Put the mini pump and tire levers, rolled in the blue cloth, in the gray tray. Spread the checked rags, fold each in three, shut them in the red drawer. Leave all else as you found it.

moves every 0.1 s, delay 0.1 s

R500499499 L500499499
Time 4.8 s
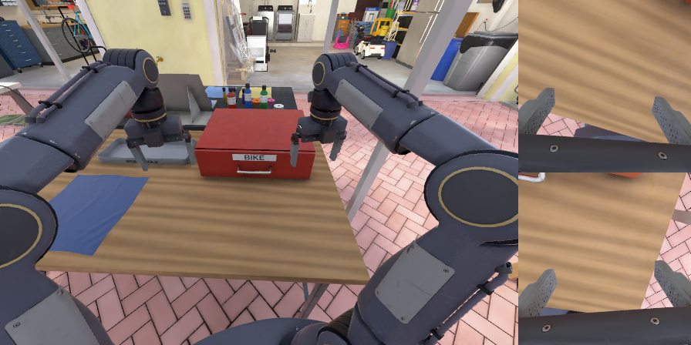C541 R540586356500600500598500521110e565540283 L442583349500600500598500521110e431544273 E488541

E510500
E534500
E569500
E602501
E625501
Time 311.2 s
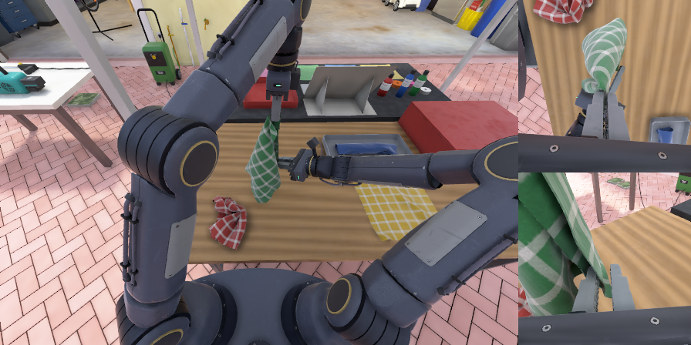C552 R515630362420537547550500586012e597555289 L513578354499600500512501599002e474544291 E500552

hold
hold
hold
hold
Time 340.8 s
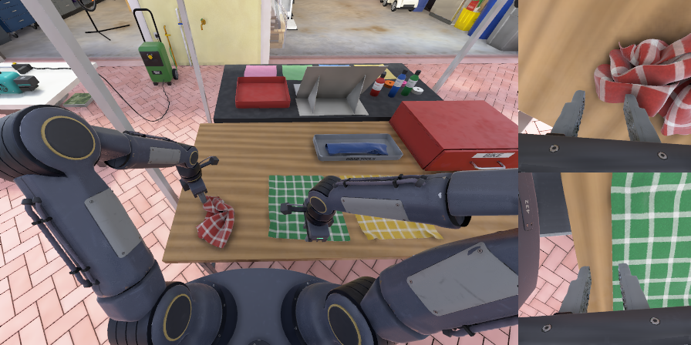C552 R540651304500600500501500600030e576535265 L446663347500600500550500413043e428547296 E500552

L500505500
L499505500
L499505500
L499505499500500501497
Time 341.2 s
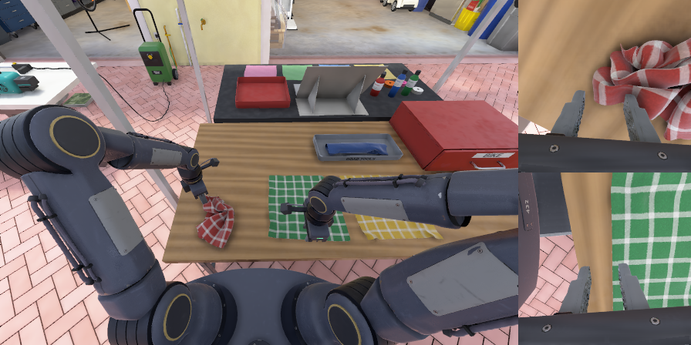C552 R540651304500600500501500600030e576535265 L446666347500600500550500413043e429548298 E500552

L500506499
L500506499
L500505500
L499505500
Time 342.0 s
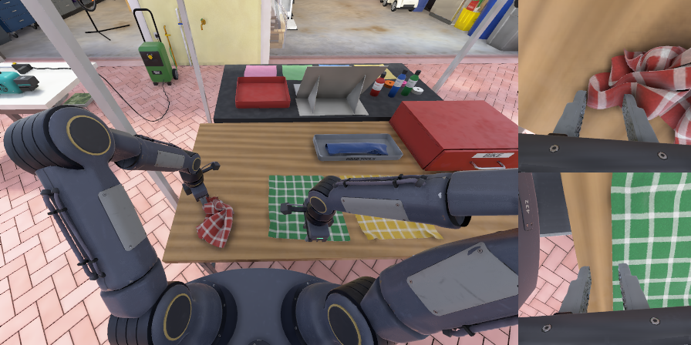C552 R540651304500600500501500600030e576535265 L445671347500600500550500413040e429550301 E500552

hold
hold
hold
L499501500
L499503501
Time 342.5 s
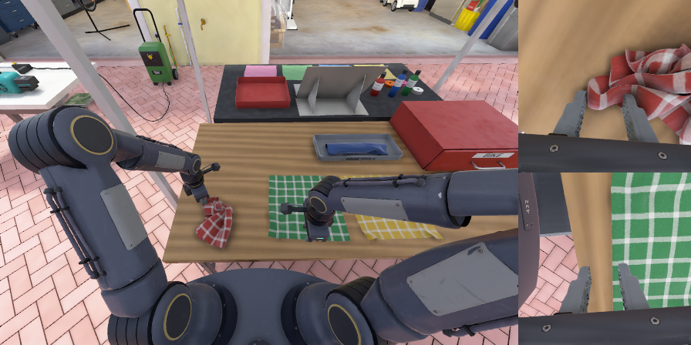C552 R540651304500600500501500600030e576535265 L445672347500600500550500413040e430551302 E500552

hold
L500501500500500499500
hold
L500500499500500500500
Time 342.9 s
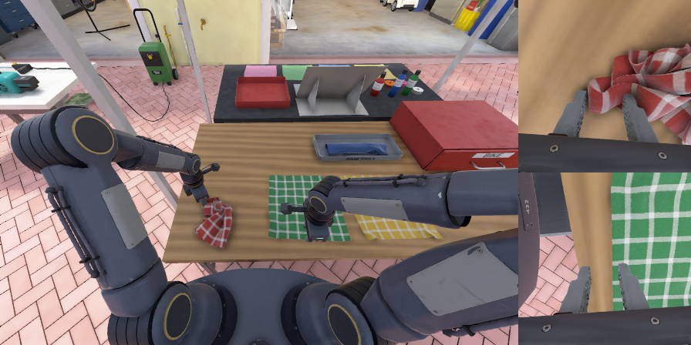C552 R540651304500600500501500600030e576535265 L445673347500600500550500413040e429551303 E500552

L500500499500500501495
hold
hold
hold
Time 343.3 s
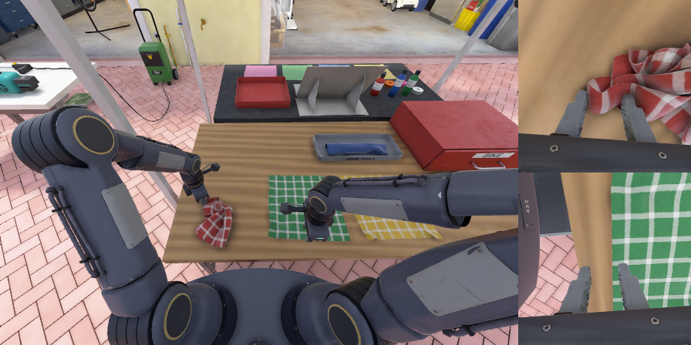C552 R540651304500600500501500600030e576535265 L445673347500600500550500413035e429551303 E500552

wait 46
L500500499500500500492
hold
hold
hold
L500499500500499500497
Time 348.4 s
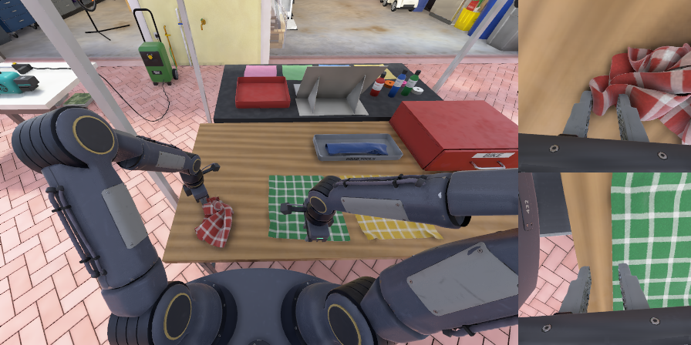C552 R540651304500600500501500600030e576535265 L445673347500600499550499413028e429551303 E500552

hold
L501500499501500500500
hold
L500499499
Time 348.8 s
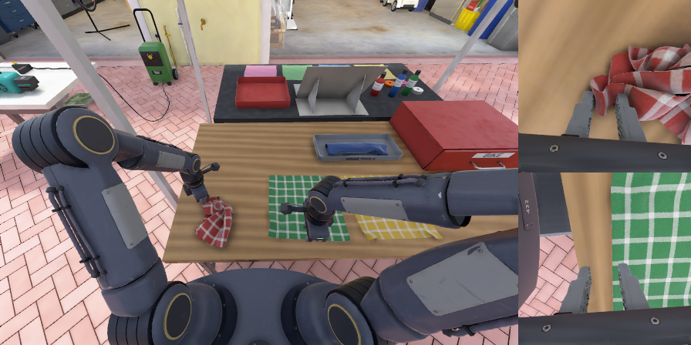C552 R540651304500600500501500600030e576535264 L445673347500600500550500414025e429551303 E500552

hold
L500500499500500500494
hold
hold
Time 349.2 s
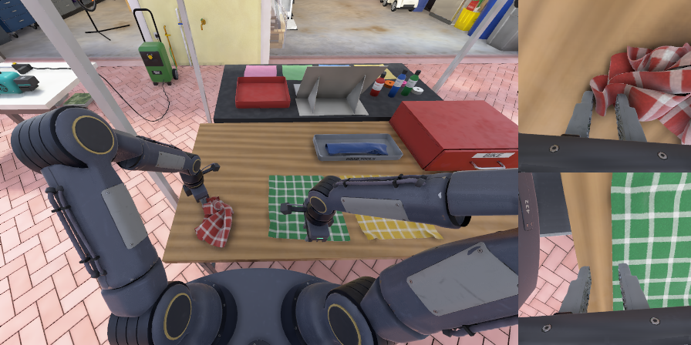C552 R540651304500600500501500600030e576535265 L445673347500600500550500413023e429551303 E500552

hold
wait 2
L500499500500500500495
hold
L500500499
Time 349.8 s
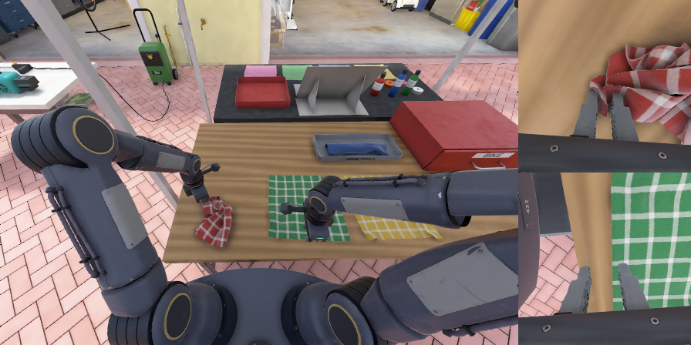C552 R540651304500600500501500600030e576535265 L445673347500600500550500413014e429551303 E500552

hold
L500500499500500500496
hold
hold
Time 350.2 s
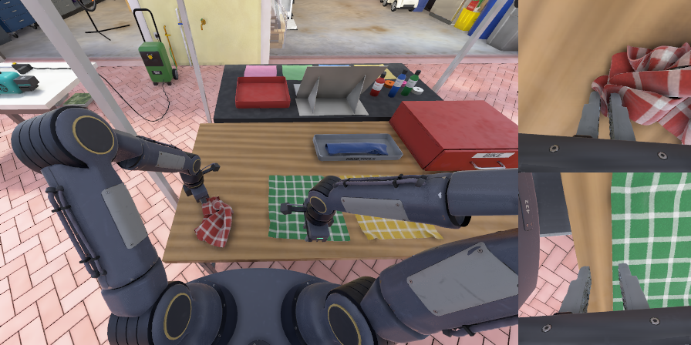C552 R540651304500600500501500600030e576535265 L445673347500600500550499413010e429551303 E500552

hold
L501499499500500500497
L501499499500500500497
hold
L500500499
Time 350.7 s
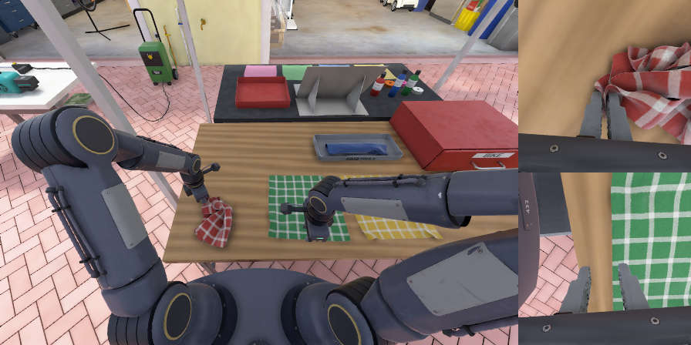C552 R540651304500600500501500600030e576535265 L445673347500600499550499413006e429551303 E500552

hold
L500500499500500500490
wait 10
R500499500500501500500 L500497498
R500498500 L501494498501499500500
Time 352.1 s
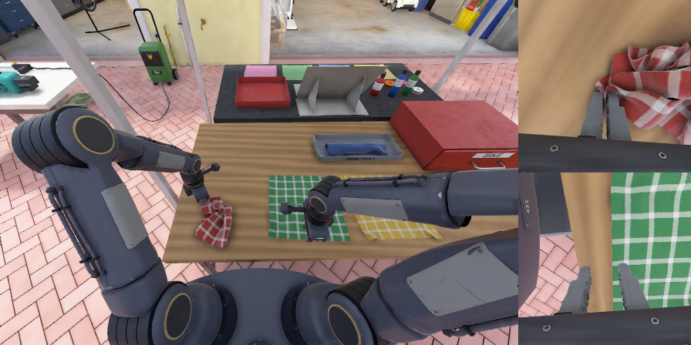C552 R540651304500600500501500600030e576535265 L445673347500600499550499413004e429551303 E500552

R499496501500502500500 L502490497501498500500
R498494502500503500503 L503487497500497501500
R497494503500503500500 L503484497500496501500
R496493504501503500504 L503482498500497500500
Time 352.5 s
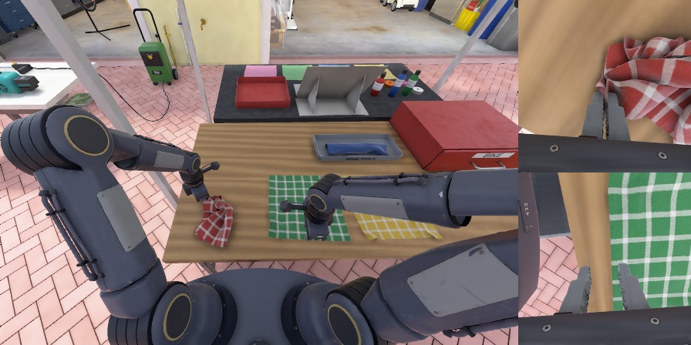C552 R540650305500600500504500600030e576535264 L446669346500600500552500415003e430549300 E500552

R496493504501503500500 L503480498500497500500
R495492505500503500500 L504479499500497500500
R494491506500504503500 L504477499500494500500
R492490507502505507505 L504476499500492500500
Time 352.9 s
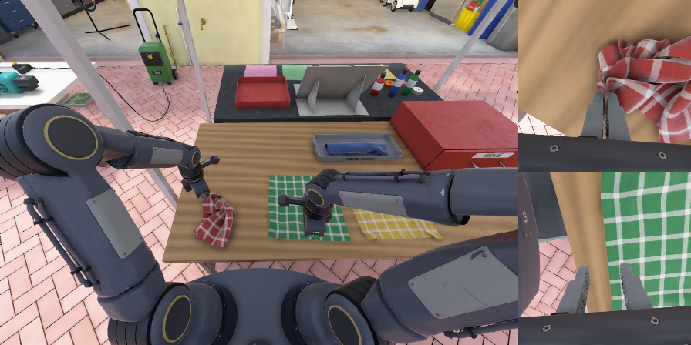C552 R538647307500600500508500600034e576535264 L447661346500600500556500417003e430546295 E500552

R490488508503506510500 L505472500500489500500
R488487510503506512503 L505470500500488500500
R485485512503506513500 L505467501500487500500
R483484514503506513500 L506465501500487500500
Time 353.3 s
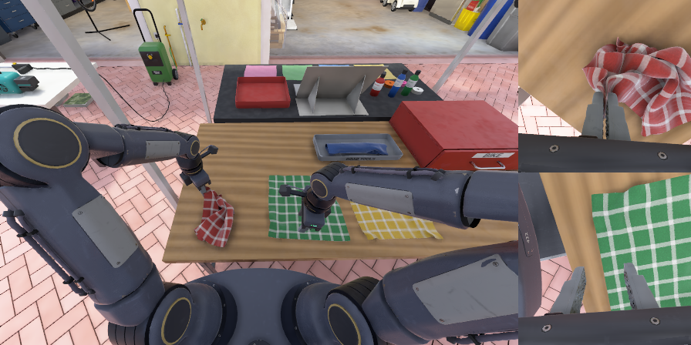C552 R534643311487599504516499599042e577535260 L449651346500600500567500426003e430542289 E500552

R481483514503506513500 L506463501500487500500
R481483515503506513505 L506463501500487500500
R480484515503507513500 L506461501500487500500
R480485515502507513503 L505461501500487500500
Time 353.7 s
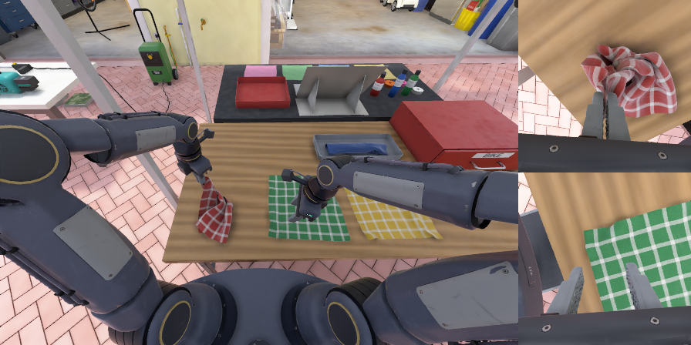C552 R527636317470595509525498597047e578535257 L451636347500600500580500440003e431539282 E500552

R480487515502506513500 L505463502500487500500
R481489514503505513500 L505464502500487500500
R481490514505505513500 L505465503500488500500
R482491513506504513503 L505466504500490500500
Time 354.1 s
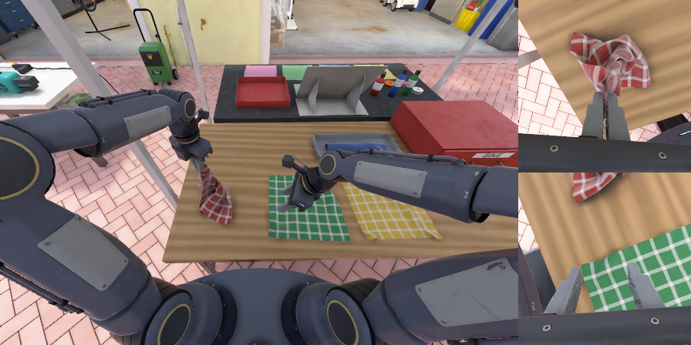C552 R519631324454588516533500594050e578535259 L454620348499600500589501455003e431537277 E500552

R482492513506504513500 L504467505500490500500
R482492514506504513500 L504467506500491500500
R481492514506504513500 L504466508500491500500
R481492514506504513503 L504466509500491500500
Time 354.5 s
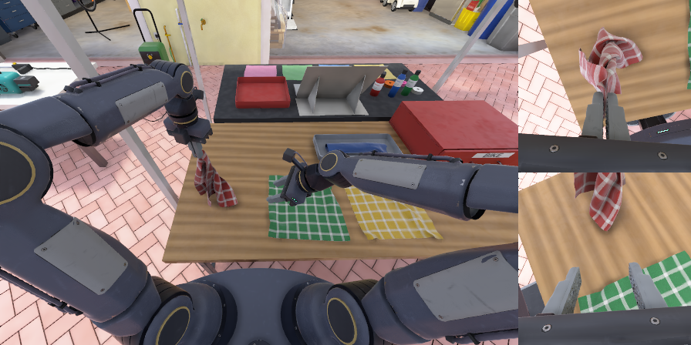C552 R511628330441576526539499592053e579536261 L455607350499600500595501468003e432536276 E500552

R481492513506504514500 L504467511500490500500
R481492514507503514500 L503467511500490500500
R481492514507503513500 L504467512500490500500
R481493514506504513503 L504467513500491500500
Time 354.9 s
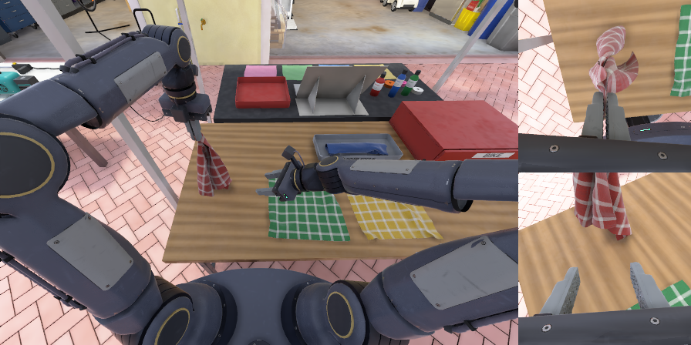C552 R503625336429561535544499590056e580537268 L457593355500600500598500482003e435537280 E500552

R481493513506504513500 L503468514500491500500
R482494513506504513500 L503470513500491500500
R485495510505503511500 L502475511500492500500
R490497508504502507500 L501482507500495500500
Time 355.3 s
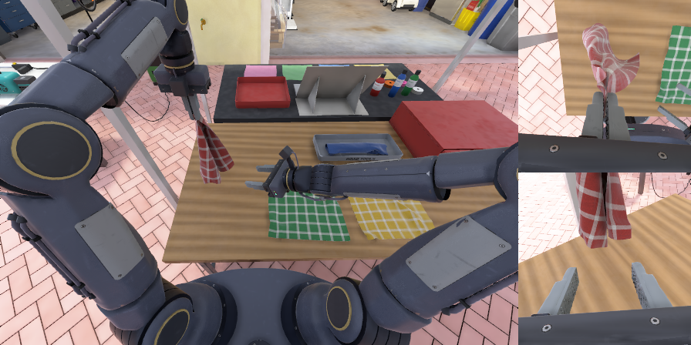C552 R495623341422545543549500587059e583542278 L458580361500600500600500495003e440539287 E500552

R495498504503501504500 L501490503
hold
L500500499
hold
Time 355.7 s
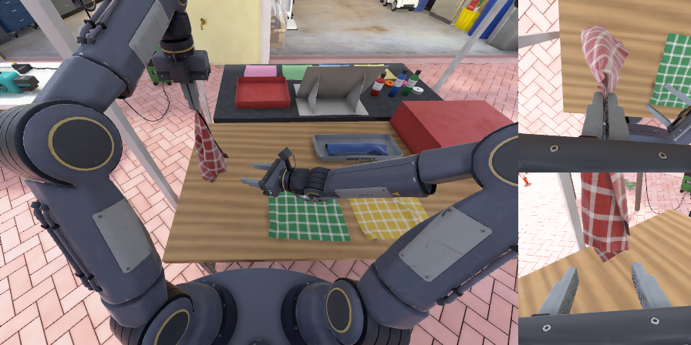C552 R493622344420537546550500587059e582543283 L459575363500600500600500499003e443540290 E500552

R500499499 L499500499500499500500
hold
hold
hold
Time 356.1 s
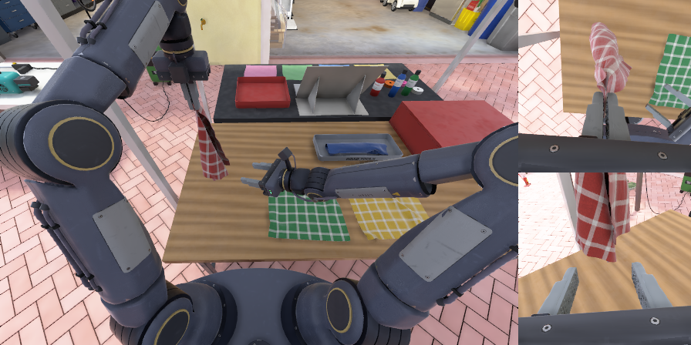C552 R493622344420537546550500586059e582543283 L459575363500600499600500500003e443540290 E500552

hold
hold
hold
hold
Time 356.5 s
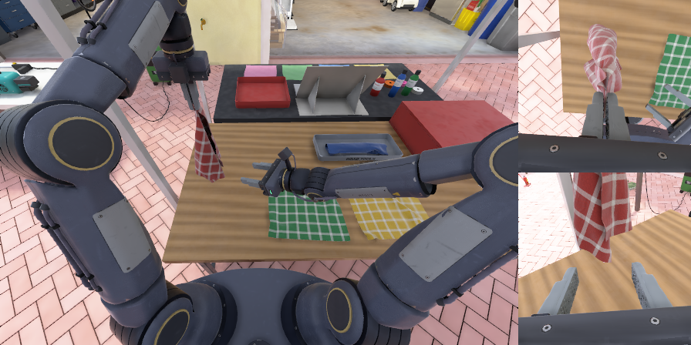C552 R493622344420537547550500586059e582543283 L459575363500600499600500500003e443540290 E500552

hold
hold
hold
hold
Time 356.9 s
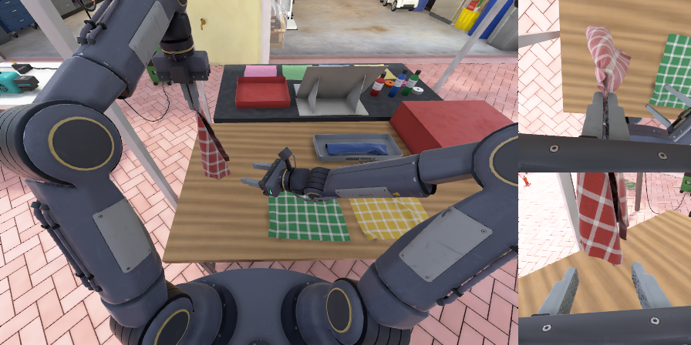C552 R493622344420537546550500587059e582543283 L459575363500600499600500500003e443540290 E500552

hold
hold
hold
hold
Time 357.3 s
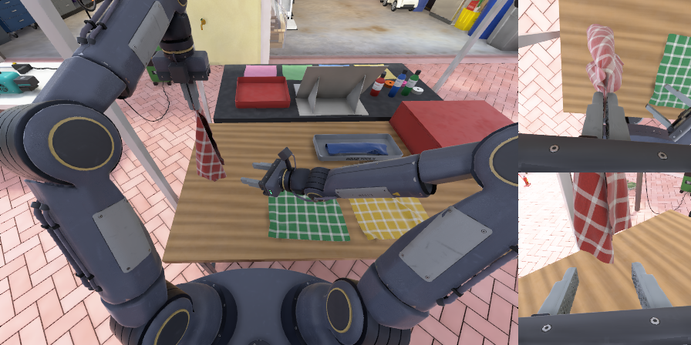C552 R493622344420537546550500587059e582543283 L459575363500600499600500500003e443540290 E500552

hold
hold
hold
hold
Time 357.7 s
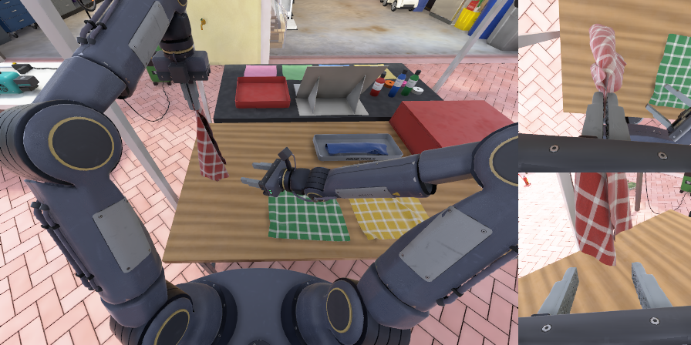C552 R493622344420537546550500587059e582543283 L459575363500600499600500500003e443540290 E500552

hold
hold
hold
hold
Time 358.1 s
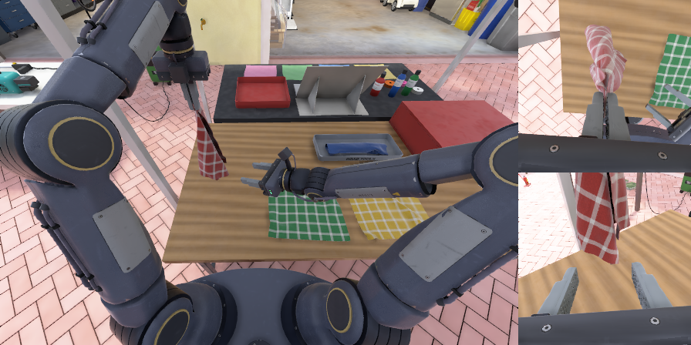C552 R493622344420537546550500587059e582543283 L459575363500600499600500500003e443540290 E500552

hold
hold
hold
hold
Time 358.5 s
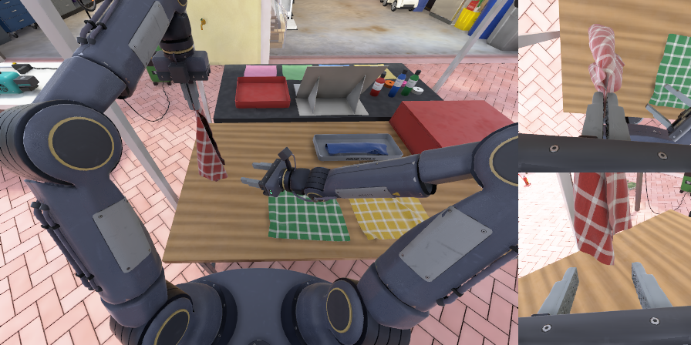C552 R493622344420537546550500587059e582543283 L459575363500600499600500500003e443540290 E500552

hold
hold
hold
hold
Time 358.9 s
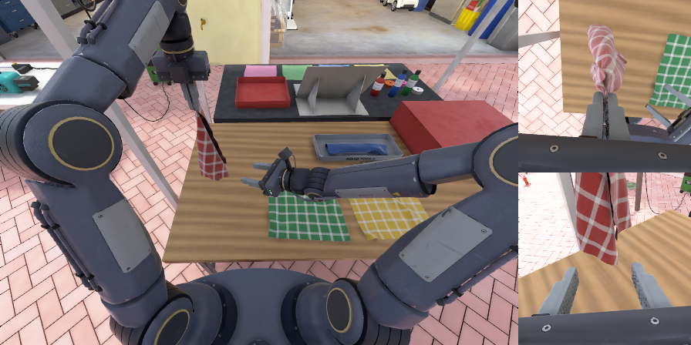C552 R493622344420537546550500587059e582543283 L459575363500600499600500500003e443540290 E500552

hold
hold
hold
hold
